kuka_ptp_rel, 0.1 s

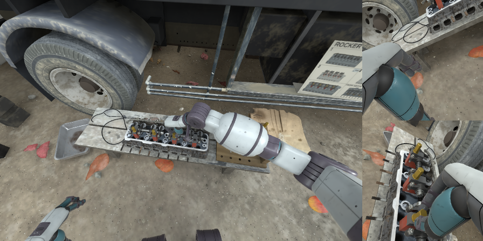R joints 68 36 -57 111 42 -59 4, 635 -7 519, 1 0 -100, 58 81 0, 0, tips 22 42 152, 24 72 154, 9 55 79. L joints -28 31 25 135 30 -37 10, 282 423 493, 0 0 -100, -100 0 0, 119, tips 21 13 152, 30 -130 154, 6 -130 154. Torso joints 253. Base. Head -6 55. Camera 257 -7 1189, 57 -6 -82, -10 -100 0

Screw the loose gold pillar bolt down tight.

R: PTP_REL {A1 -2.11, A2 -1.14, A3 1.46, A4 1.14, A5 -5.92, A6 -2.48, A7 6.89}
R: GRIP(0.0)
